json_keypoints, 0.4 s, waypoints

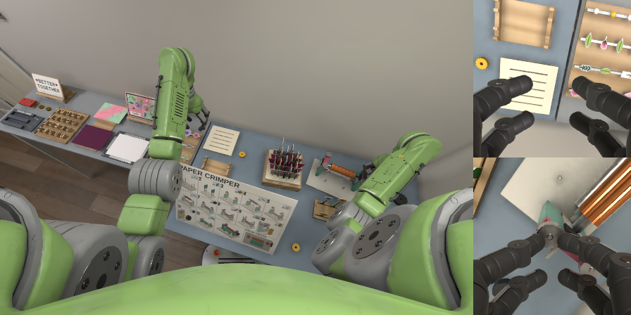R 391 -542 128, 2 -9 -100, 96 28 0, 10, tips 18 -13 147, 18 13 147, -18 13 146, -18 -13 147. L 559 157 266, 0 0 -100, 15 99 0, 34, tips 19 25 147, 18 -25 147, -18 -24 146, -18 25 147. Base. Head 0 62. Camera 98 -2 858, 47 0 -88, 0 -100 0
{"right": {"points": [388.6, -531.7, 247.6, 376.8, -546.2, 128.2, 405.6, -537.8, 128.1], "thumb": [18.3, -13.3, 146.9], "index": [18.4, 12.7, 147.1], "middle": [-18.4, 12.8, 146.5], "ring": [-18.4, -12.8, 146.5]}, "left": {"points": [558.8, 156.9, 385.5, 562.9, 183.6, 265.6, 554.6, 130.7, 265.5], "thumb": [18.7, 24.5, 146.5], "index": [18.4, -25.0, 146.6], "middle": [-18.4, -24.3, 146.5], "ring": [-18.4, 24.9, 147.0]}, "base": [0.0, 0.0, 0.000], "head": [0.000, 1.081]}

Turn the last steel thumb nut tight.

{"right": {"points": [399.6, -520.2, 247.3, 397.0, -544.2, 128.8, 406.6, -516.2, 126.7], "thumb": [18.2, -12.8, 146.8], "index": [18.4, 12.7, 147.0], "middle": [-18.4, 13.2, 146.1], "ring": [-18.4, -13.0, 146.1]}, "left": {"points": [558.6, 157.2, 385.4, 562.7, 183.6, 265.4, 554.5, 131.0, 265.4], "thumb": [18.8, 24.7, 146.2], "index": [18.4, -24.9, 146.6], "middle": [-18.4, -24.5, 146.3], "ring": [-18.4, 24.1, 146.9]}}
